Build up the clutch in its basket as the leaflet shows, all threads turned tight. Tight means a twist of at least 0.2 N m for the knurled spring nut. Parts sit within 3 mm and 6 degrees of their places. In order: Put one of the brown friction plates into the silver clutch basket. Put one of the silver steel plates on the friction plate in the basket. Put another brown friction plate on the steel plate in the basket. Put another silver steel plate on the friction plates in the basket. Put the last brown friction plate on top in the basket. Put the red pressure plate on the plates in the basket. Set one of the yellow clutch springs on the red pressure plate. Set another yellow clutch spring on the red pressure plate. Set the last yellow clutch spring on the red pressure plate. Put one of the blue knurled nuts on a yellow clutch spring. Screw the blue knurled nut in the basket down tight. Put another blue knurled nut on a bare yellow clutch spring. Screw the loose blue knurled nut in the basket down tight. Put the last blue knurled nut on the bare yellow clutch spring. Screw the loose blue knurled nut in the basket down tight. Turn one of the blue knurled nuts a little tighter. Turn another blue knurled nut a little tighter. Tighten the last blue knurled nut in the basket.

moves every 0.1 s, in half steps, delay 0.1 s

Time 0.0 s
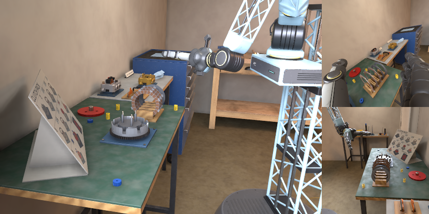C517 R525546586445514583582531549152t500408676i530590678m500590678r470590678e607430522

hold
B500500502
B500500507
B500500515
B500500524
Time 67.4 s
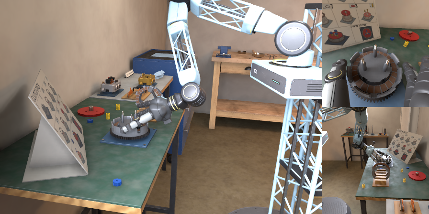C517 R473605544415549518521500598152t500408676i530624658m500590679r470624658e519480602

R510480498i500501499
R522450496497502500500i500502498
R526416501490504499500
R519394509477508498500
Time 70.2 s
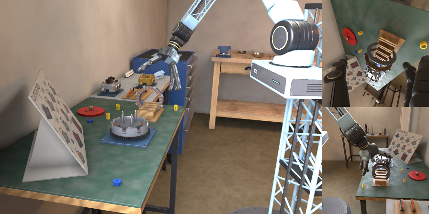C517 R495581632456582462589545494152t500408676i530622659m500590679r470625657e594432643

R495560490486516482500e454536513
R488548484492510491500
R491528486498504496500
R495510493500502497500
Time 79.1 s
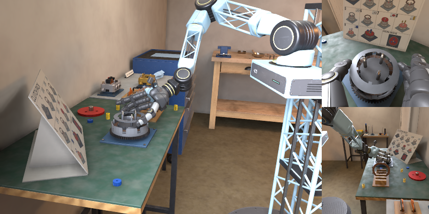C517 R472599545424547456449498586127t500423676i530606672m500574678r470595676e558491657

R501512499
R500512500
R500510500
R500506500
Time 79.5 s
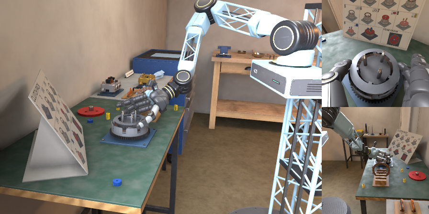C517 R472602545424547456449498586127t500423676i530606672m500574678r470595676e558493657

hold
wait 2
Rt500509502i500501499m500486502
Rt500501500i500501500m500499500
R500502500t500499500i500501500m500501500
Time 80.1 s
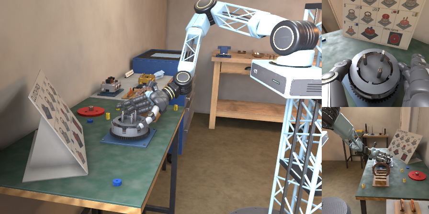C517 R472602545424547455449498586128t500423676i530605672m500574678r470595676e558494657

hold
Rt500499500m500500501
Rm500501500
Rt500495501m500504500
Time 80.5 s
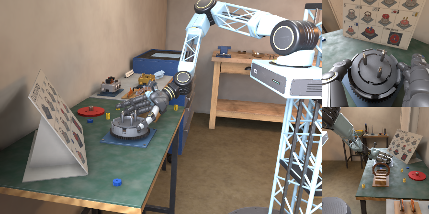C517 R472603545424547456449498586131t500421676i530605672m500576678r470595676e558494657

Rt500491501i500508494m500509500r500515492
Rt500491500i500514489m500510499r500519489
Rt500495500i500513490r500519489
Rt500500499m500501500r500516489
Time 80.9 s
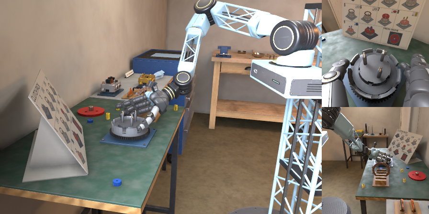C517 R472603545424547456449498586150t500412676i530610669m500585678r470609669e558494657

Rt500503500m500498500r500511491
Rr500507494
Ri500513489r500504496
hold
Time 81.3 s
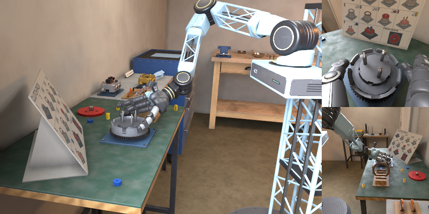C517 R472603545424547456449498586146t500414676i530614666m500583678r470623659e558494657

R504486504501500499500t500496500i500510492m500504500
R518460510504500498500t500493500m500507500r500501499
R528440520513498501500i500501499e525410490
R531436528526498501500e524388476
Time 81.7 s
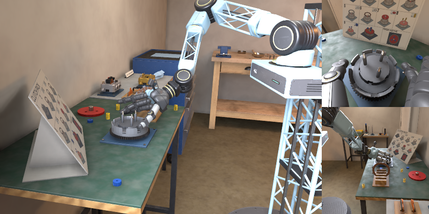C517 R474598547424548457449496586152t500409676i530625657m500589678r470624657e560484656

R529442534535498499500e519374458
R526452537539498495500e517370445
R526460540541500493500e515374438
R524464545542500489500e517376427
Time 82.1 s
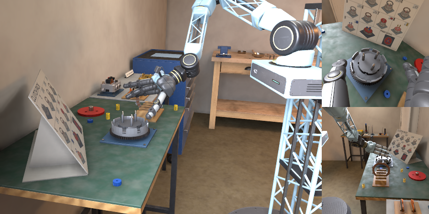C517 R480587554425558469447477582152t500407676i530625657m500590678r470624657e565458647

R523468550543500488500e516378415
R520472553546500485500e516384407
R520478558549500482500e514390397
R519480563548500479500e511398389
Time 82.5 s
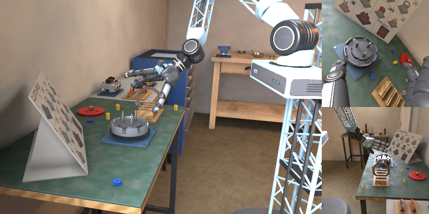C517 R485581565431571488444457571152t500407676i530625657m500590678r470624657e568436630

R519482565550500477500e506412391
R517486568550500475500e500430398
R514494569549498472500e492450410
R511498569546498469500e482464415
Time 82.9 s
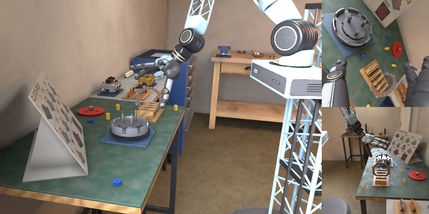C517 R489578579443581513436445554152t500407676i530625657m500590678r470624657e569421612

R510506567545496468500e471478415
R507510568543496466500e460492427
R502520566542494465500e449512449
R498528565538492467500e443528471
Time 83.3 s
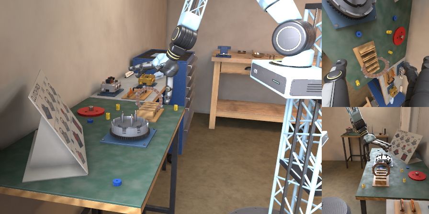C517 R492579594460584537422448535152t500407676i530625657m500590678r470624657e563419599

R493538556531492468500e440542486
R491542546524492473500
R488542535516494482500
R489536528509496492500
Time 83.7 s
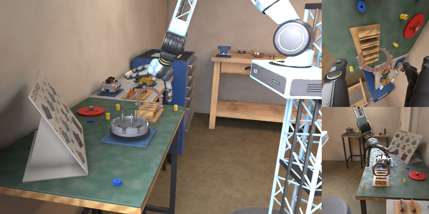C517 R491587605474582551411459520152t500407676i530625657m500590678r470624657e552427598

R492522515
hold
hold
hold
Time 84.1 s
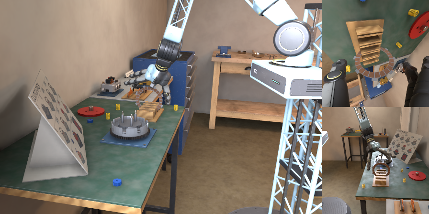C517 R489591607475581553410460518152t500407676i530625657m500590678r470624657e550430598

R498512509
R495526514500500497500
R493534520
R491530519
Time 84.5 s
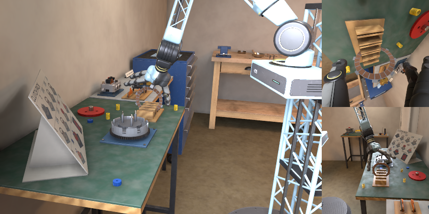C517 R489594609476581553410461518152t500407676i530625657m500590678r470624657e547434600

R492524517
R496520513
R496512507
hold
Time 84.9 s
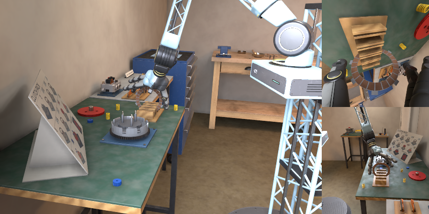C517 R488599613476582553410461518152t500407676i530625657m500590678r470624657e545437602

R500498500
hold
hold
hold
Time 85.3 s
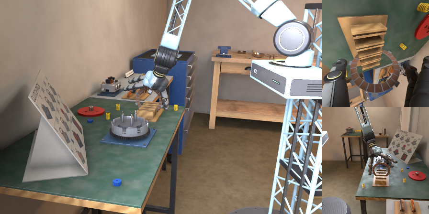C517 R487599613476581553410461518152t500407676i530625657m500590678r470624657e545437602

Rt500504500m500496500
Rt500505500m500494500
Rm500495500
Rt500504499m500495500
Rt500504500m500496500
Rt500501500m500499500
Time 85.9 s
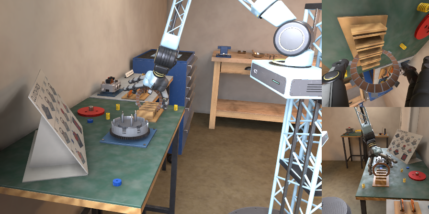C517 R487599613476581553410461518147t500413676i530625657m500583678r470624657e545437602

Rt500504502i500498502m500490503r500498502
Rt500511504i500494505m500480505r500494505
Rt500516505i500493506m500474505r500493506
Ri500493506r500492506
